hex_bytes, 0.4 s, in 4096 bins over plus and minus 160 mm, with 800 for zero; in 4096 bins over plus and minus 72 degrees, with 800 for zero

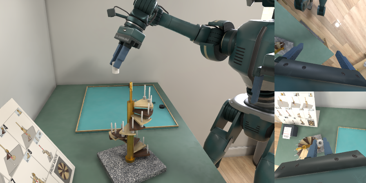R -68 166 665, -45 86 -23, -46 0 89, 20. L 352 212 453, 0 100 0, 63 0 -78, 110. Base. Camera 504, 1 37 93, 100 -2 0

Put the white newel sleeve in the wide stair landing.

7664216E7877802728FFF800800800800800800000800800800
